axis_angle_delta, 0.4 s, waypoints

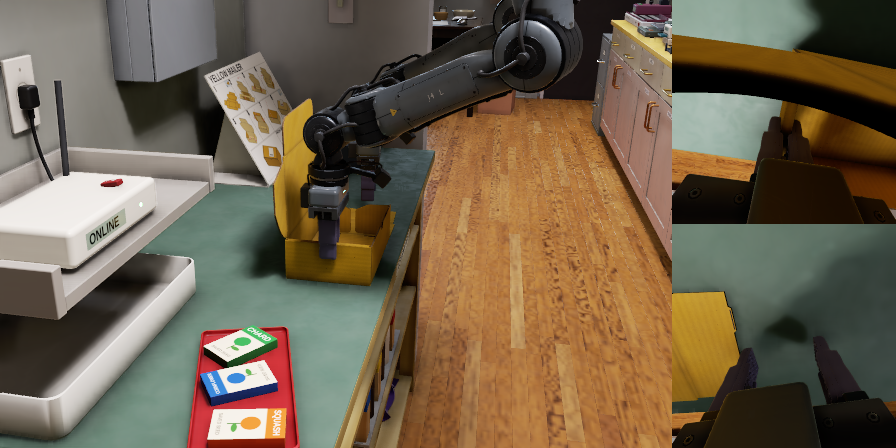R 322 -316 830, 0 0 -100, 11 -99 0, 62. L 316 113 862, 0 0 -100, 0 -100 0, 9. Base. Camera 62 1232 1350, 20 -91 -36, -98 -21 0

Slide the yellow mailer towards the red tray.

right position: 0.1 0.1 -1.2
left position: 0.0 -0.1 -0.3; rotation: -0.18 -0.08 -0.98 0.4; gripper: 0.6
base: 0.0 0.0 0.0
